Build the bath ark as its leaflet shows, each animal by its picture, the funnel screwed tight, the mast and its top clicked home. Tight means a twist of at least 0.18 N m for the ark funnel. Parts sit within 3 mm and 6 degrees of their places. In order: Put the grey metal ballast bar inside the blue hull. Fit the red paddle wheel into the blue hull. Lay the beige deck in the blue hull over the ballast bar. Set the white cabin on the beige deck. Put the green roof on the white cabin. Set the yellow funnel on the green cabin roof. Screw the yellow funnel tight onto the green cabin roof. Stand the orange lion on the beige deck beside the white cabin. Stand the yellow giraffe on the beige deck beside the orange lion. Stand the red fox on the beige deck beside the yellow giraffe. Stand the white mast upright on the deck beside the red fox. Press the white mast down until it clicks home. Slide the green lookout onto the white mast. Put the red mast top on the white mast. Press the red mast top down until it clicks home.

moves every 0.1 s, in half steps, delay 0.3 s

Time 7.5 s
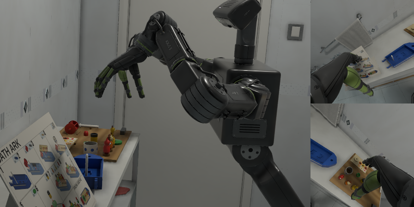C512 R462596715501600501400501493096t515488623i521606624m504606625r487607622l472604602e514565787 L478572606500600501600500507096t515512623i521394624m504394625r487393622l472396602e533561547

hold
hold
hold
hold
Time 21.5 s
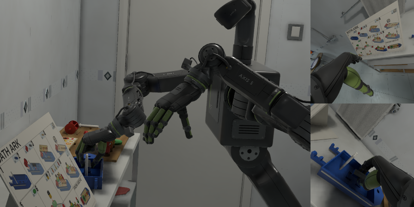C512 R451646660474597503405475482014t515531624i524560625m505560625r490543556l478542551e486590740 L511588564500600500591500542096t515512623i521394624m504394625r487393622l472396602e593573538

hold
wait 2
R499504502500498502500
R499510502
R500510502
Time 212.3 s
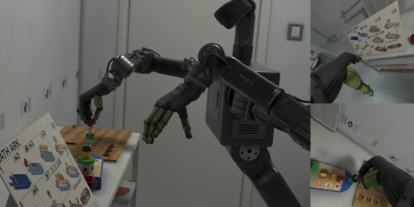C512 R449613684500600500402500519011t515535624i521559625m504562625r488556622l472558609e490568756 L511588565500600500591500542096t515512623i521394624m504394625r487393622l472396602e593573538

hold
hold
hold
R503498505
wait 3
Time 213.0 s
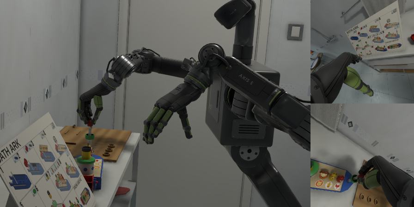C512 R449614684500600500402500519010t515535624i521559625m504562625r488556622l472558609e490568756 L511589564500600500591500542096t515512623i521394624m504394625r487393622l472396602e593573538

R500504500
R500508500
R500512500
R500512500
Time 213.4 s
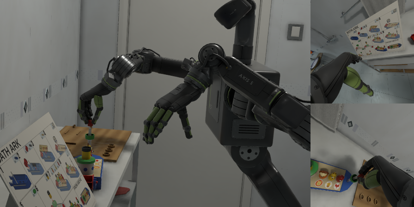C512 R449614684500600500402500519010t515535624i521559625m504562625r488556622l472558609e490569756 L511589564500600500591500542096t515512623i521394624m504394625r487393622l472396602e593573538

R502516500e499498496
R502522501502500500500t501508498i500497499m501493498e499500496
R501516504t500510497i500496498m501493497e500506498 Le501496498
Rt500512496i500495498
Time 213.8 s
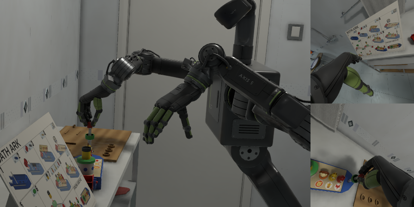C512 R449617684500600499402500519011t515535624i521559625m504562625r488556622l472558609e490569756 L511589565500600500591500542096t515512623i521394624m504394625r487393622l472396602e593573538

hold
Ri500497499m500495498
hold
hold
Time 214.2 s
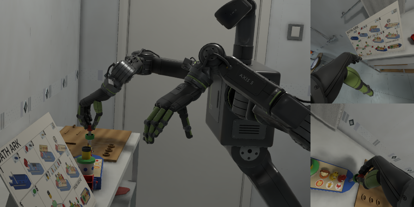C512 R449618684499600500402499518010t516534624i521558624m504561624r488556622l472558609e489570755 L512588564500600500591500542096t515512623i521394624m504394625r487393622l472396602e593573538

Rt499506498i500498499m500497499
Rt500499500i500499500m501500500
Rt500498500i500502500m500502500r500502500l500502500
Rt500497500i500504500m500504500r500504500l500504500
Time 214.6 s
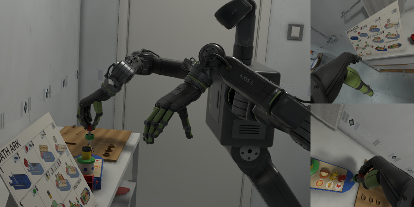C512 R449618684499600500402499519011t516534624i521558624m504561624r488556622l472558609e489570755 L512589564500600500591500542096t515512623i521394624m504394625r487393622l472396602e593573538

Rm500503500
Ri500502500m500501500
R503494503m500499500
R505488505
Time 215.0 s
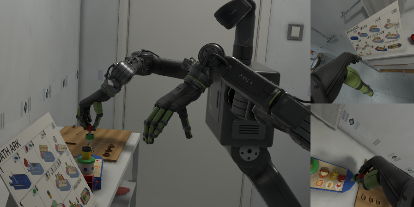C512 R448619684500600501402500519018t516530624i521561624m504564624r488559622l472561609e489570755 L511589565500600500591500542096t515512623i521394624m504394625r487393622l472396602e593573538

R505482505
R503482505t500499500r500505500l500505500
R501486504t499499500i500501501m500501501r500506500
Ri500502501
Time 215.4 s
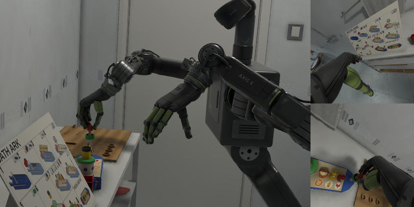C512 R449617684500600500402500519017t516530624i521562624m504563624r488560622l472562609e490569756 L511589564500600500591500542096t515512623i521394624m504394625r487393622l472396602e593573538

Ri500502501
Ri500502500m500501500
Rl501501500
Rt500505500i500495500m500495500r500494500l501495500
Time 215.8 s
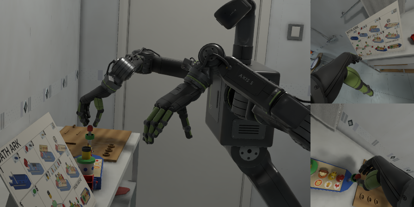C512 R449616685500600501402500519020t515529624i521564625m504564625r488566622l472567609e490568756 L511589564500600500591500542096t515512623i521394624m504394625r487393622l472396602e593573538

Rt500504500i500496500m500495500
R502498501t500504500i500495500m500495500r500494500
Rt500504500i500495500m500495500r500495499l500496500
hold
Rt500503500
Rt500506498i499496498m500498499r500495500l500496500
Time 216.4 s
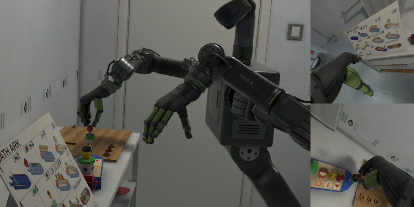C512 R449616685500600501402500519011t515533624i521560625m504559625r488559622l473562609e490568756 L511589564500600500591500542096t515512623i521394624m504394625r487393622l472396602e593573538

Rl500494500
R502506501t500506498i499496499m500498499r500495500l500494500
R502518501
R503528503500498498500
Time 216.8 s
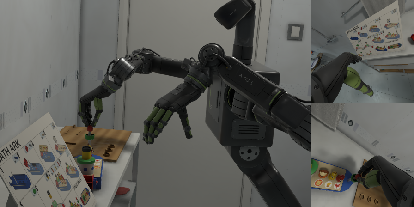C512 R449616685500600501402500519003t515538624i521555625m504556625r487555621l472558609e490568756 L511589564500600500591500542096t515512623i521394624m504394625r487393622l472396602e593573538

R503534503
R503540503
R503544503
R503546503
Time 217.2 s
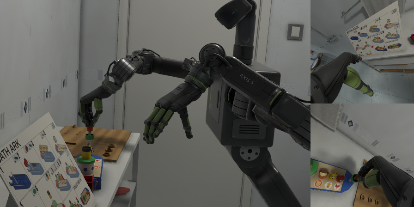C512 R449616684498600500402498518001t515539623i521555625m504556625r487551621l472553609e490570756 L512588564500600500591500542096t515512623i521394624m504394625r487393622l472396602e593573538

R503548503i500497499
hold
hold
R503544503
